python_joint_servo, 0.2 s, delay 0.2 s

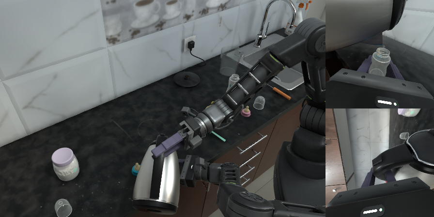R joints -43 23 -30 125 140 43 95, 598 60 276, 72 67 -17, 4 -28 -96, 30. L joints 8 70 33 118 10 -81 128, 605 -57 49, 95 -15 -26, -15 -99 0, 51. Torso joints 581. Camera 511 549 898, 11 -74 -66, -99 -15 1
right.servo_j([-0.752, 0.402, -0.532, 2.185, 2.435, 0.754, 1.655])
right.gripper.move(0.030)
left.servo_j([0.134, 1.228, 0.579, 2.057, 0.183, -1.413, 2.235])
left.gripper.move(0.051)
torso.move(0.581)

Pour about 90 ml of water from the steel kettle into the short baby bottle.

right.servo_j([-0.750, 0.400, -0.531, 2.190, 2.438, 0.767, 1.658])
right.gripper.move(0.000)
left.servo_j([0.133, 1.228, 0.578, 2.058, 0.182, -1.414, 2.235])
left.gripper.move(0.041)
